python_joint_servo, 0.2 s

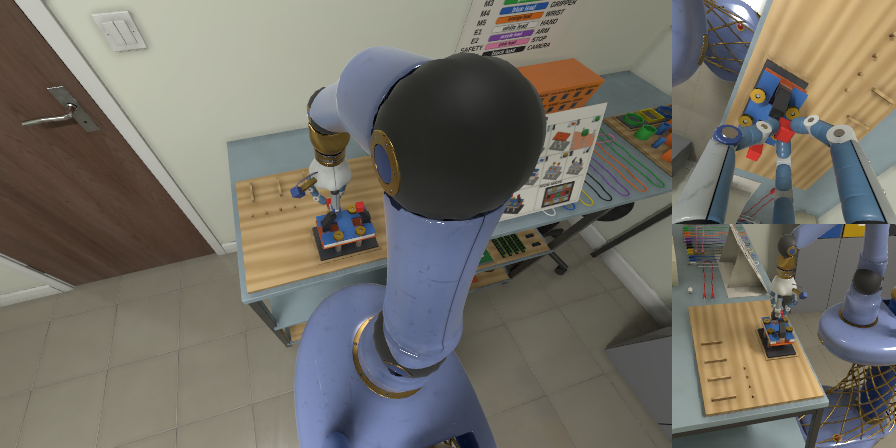R joints -47 6 -43 123 5 52 1, 405 36 193, 2 0 -100, 100 -1 2, 15, tips 0 -14 145, 15 9 146, -13 7 146. Torso joints 517. Base. Head -15 57. Camera 7 132 728, 52 -14 -84, -27 -96 0
arm.servo_j([-0.815, 0.103, -0.750, 2.143, 0.093, 0.905, 0.019])
arm.gripper.move(0.015)
arm.move_thumb(0.000, -0.014, 0.145)
arm.move_index(0.015, 0.009, 0.146)
arm.move_middle(-0.013, 0.007, 0.146)
torso.move(0.517)
base.move(0.000, 0.000, 0.000)
head.move(-0.269, 0.999)

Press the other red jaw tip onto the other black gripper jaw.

arm.servo_j([-0.819, 0.085, -0.750, 2.160, 0.073, 0.908, 0.031])
arm.gripper.move(0.000)
arm.move_thumb(0.000, -0.002, 0.139)
arm.move_index(-0.003, 0.000, 0.136)
arm.move_middle(0.005, -0.001, 0.136)
